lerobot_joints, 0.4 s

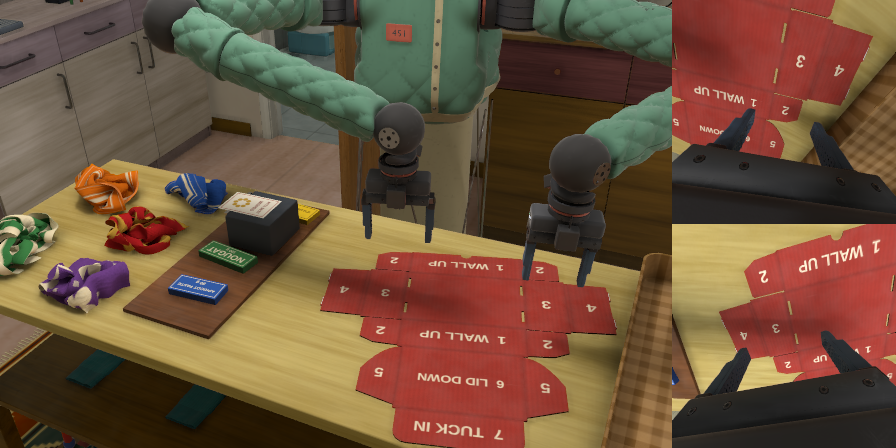R joints 100 23 -108 100 -83 75 -107, 750 38 133, 0 0 -100, -3 100 0, 99. L joints 89 51 -94 95 -89 82 -135, 836 310 128, 0 -7 -100, -3 100 -7, 78. Torso joints 601. Base. Camera 1838 185 825, -83 -20 -52, -21 98 -4
{"right_j1.pos": 100.5, "right_j2.pos": 22.9, "right_j3.pos": -107.8, "right_j4.pos": 99.9, "right_j5.pos": -82.9, "right_j6.pos": 74.9, "right_j7.pos": -106.9, "right_grip.pos": 90, "left_j1.pos": 89.4, "left_j2.pos": 51.0, "left_j3.pos": -94.1, "left_j4.pos": 94.8, "left_j5.pos": -88.6, "left_j6.pos": 82.3, "left_j7.pos": -135.0, "left_grip.pos": 71, "t1.pos": 601.5, "forward.pos": 0.0, "left.pos": 0.0, "turn_left.pos": 0.0}

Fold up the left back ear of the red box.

{"right_j1.pos": 96.4, "right_j2.pos": 20.8, "right_j3.pos": -111.1, "right_j4.pos": 96.6, "right_j5.pos": -86.4, "right_j6.pos": 70.5, "right_j7.pos": -107.3, "right_grip.pos": 90, "left_j1.pos": 85.6, "left_j2.pos": 49.6, "left_j3.pos": -97.0, "left_j4.pos": 89.9, "left_j5.pos": -90.5, "left_j6.pos": 76.2, "left_j7.pos": -138.4, "left_grip.pos": 36, "t1.pos": 597.6, "forward.pos": 0.0, "left.pos": 0.0, "turn_left.pos": 0.0}
